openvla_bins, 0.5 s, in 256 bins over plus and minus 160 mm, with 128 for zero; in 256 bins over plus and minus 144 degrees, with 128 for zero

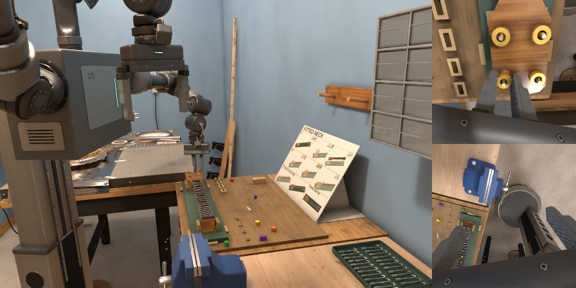R -115 -68 618, 4 97 23, -78 18 -60, 110. L -79 112 1414, 5 97 23, -99 2 12, 19. Base. Camera 1417, -4 -97 -23

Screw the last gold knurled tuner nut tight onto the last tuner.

128 128 128 128 128 128 255 128 128 128 129 150 133 78 128 128 128
